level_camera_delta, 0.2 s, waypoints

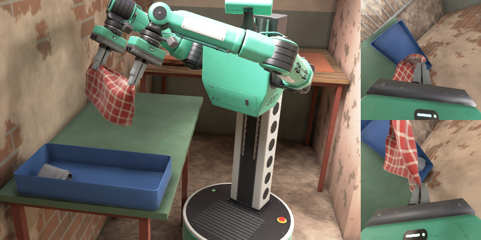R -264 369 1247, -38 84 -38, -60 -54 -59, 4. L -133 373 1113, -37 85 -37, -72 -52 -46, 2. Base. Camera 731, 1 41 91, 100 -2 0

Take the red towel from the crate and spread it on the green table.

R500500500500500500498 L500500500500500500498 B500500494
